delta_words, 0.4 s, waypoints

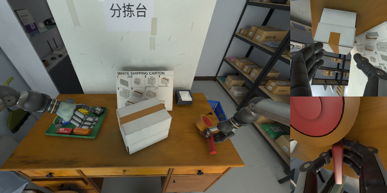R 389 674 419, -49 87 3, 86 49 -13, 16, tips 0 -18 145, 23 16 146, 0 15 146, -23 14 145. L -251 464 401, 75 62 22, -36 11 93, 69, tips 0 44 145, 23 -42 146, 0 -42 146, -23 -43 146. Base. Head -11 40. Camera 719, 0 65 76, 100 0 0

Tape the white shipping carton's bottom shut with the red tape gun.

R right 26 down 10 away 7 tipnear 2 ccw 15 tipright 23 close 15t500528487i500480491m500483493r500488495 L right 60 down 92 near 12 tipaway 9 cw 1 tipright 11 open 1t500500500i500500500m500500500r500500500 B500500500
